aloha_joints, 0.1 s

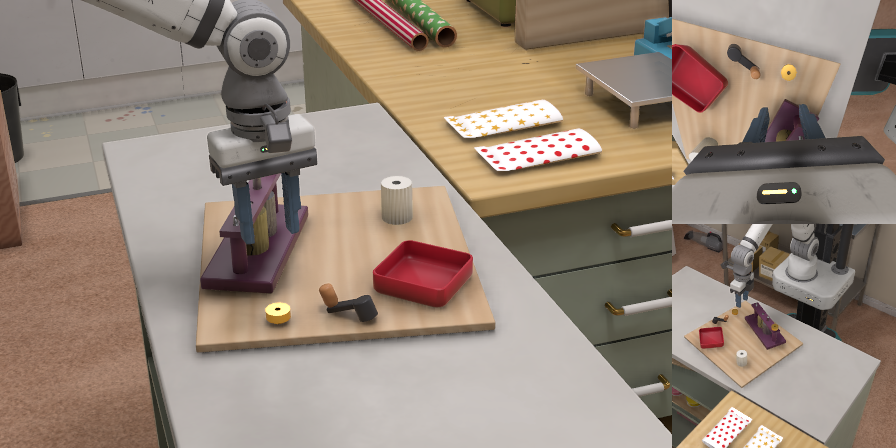R joints 2 17 104 0 58 -96, 554 -22 114, 1 -1 -100, -100 -7 -1, 43. Torso joints 416. Camera 299 -1129 708, 26 85 -47, 95 -31 -4
[0.041, 0.304, 1.814, -0.008, 1.009, -1.682, 0.39, 0.416]

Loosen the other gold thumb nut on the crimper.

[-0.036, 0.301, 1.744, -0.003, 1.084, -1.460, 0.39, 0.416]
